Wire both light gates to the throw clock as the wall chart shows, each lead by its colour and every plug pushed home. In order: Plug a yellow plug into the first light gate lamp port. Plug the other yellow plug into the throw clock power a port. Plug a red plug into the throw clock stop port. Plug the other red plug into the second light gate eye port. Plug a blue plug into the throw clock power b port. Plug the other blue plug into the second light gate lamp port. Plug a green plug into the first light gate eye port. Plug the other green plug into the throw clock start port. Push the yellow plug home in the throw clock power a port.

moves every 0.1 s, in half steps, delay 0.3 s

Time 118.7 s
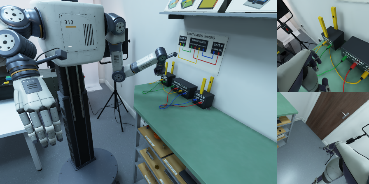C526 R439570337500600500567500425096t515488623i521606624m504606625r487607622l472604602e341540342 L546603525526596489513485402028t516483607i516423607m506457574r490460566l479460558e465594511

L493494495e497502488
Le500500498
hold
hold
L520512498502494500500t501488500i501512500
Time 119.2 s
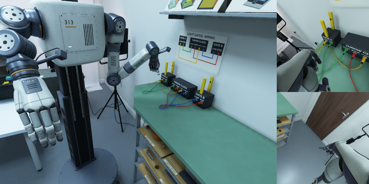C526 R439570337500600500567500425096t515488623i521606624m504606625r487607622l472604602e341540342 L537595520524596484496485401028t516483606i516423607m506457574r490460566l478461559e458596501

L543524495504484500500
L572542488506474501500i501511500
L592554487508466501500t501496500
L605564484508460501500t500498500
L608564487508458501500t499503499i500502499l501500500e598490457
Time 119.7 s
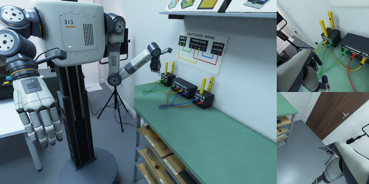C526 R438570337500600500567500425096t515488623i521606624m504606625r487607622l472604602e341540342 L542598519525596487502486401013t517473607i517434608m506457574r490460566l478461559e464597498

L606564486508460499500t500498498i502508497m500500498r500500498l501500499e599482459
L600560488510462499500t500499500i500501500m499500500r501500500l501500500e597476463
L580550489508470499500t501493498i501505498m500500499r500500498l500500499
L557538493504478500500t500499501i499496502m500500501r500500501l500500501
L532528498502488500500
